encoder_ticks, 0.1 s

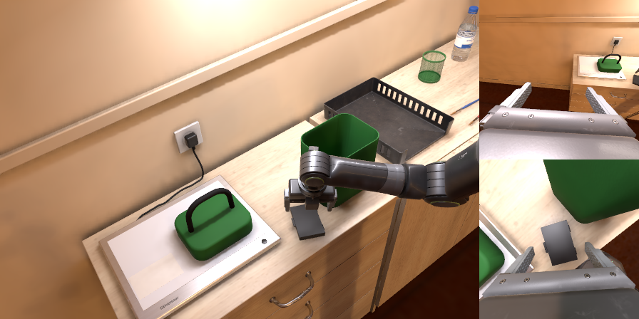R joints 4 30 101 15 -100 -95, 429 -438 78, 8 -25 -96, -99 -15 -4, 102. L joints 23 61 119 -104 63 -6, 557 296 441, 70 -51 -50, -63 -76 -11, 110. Torso joints 884. Camera 386 275 940, 21 -70 -68, -98 -19 -11
2092,2384,3194,2218,916,970,102,2312,2745,3407,863,2760,1976,110,884

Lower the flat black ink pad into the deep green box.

2083,2345,3168,2154,957,867,102,2312,2745,3407,864,2760,1975,110,884
